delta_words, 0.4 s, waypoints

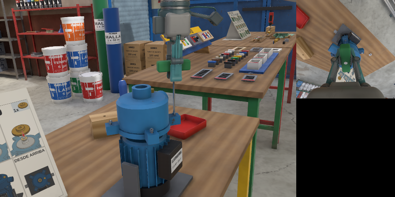R 53 149 629, -3 100 -1, 17 -1 -99, 20. Base. Camera 451, -2 31 95, 100 5 0

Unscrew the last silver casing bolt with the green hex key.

R left 2 away 2 ccw 63 close 9 B500500500
